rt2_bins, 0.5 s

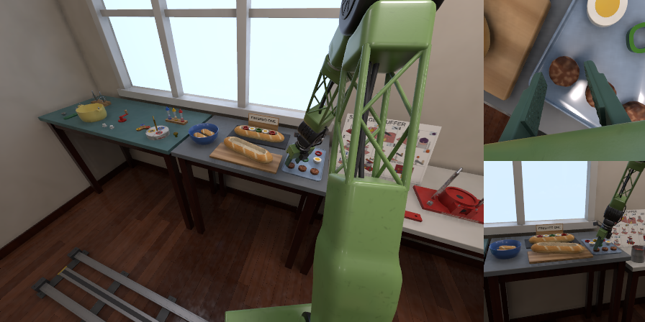R 739 -116 28, 32 10 -94, 30 -96 0, 49. Base. Camera 26 188 620, 78 -6 -62, -7 -100 0

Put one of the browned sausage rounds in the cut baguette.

0 132 130 119 128 128 128 134 128 128 128
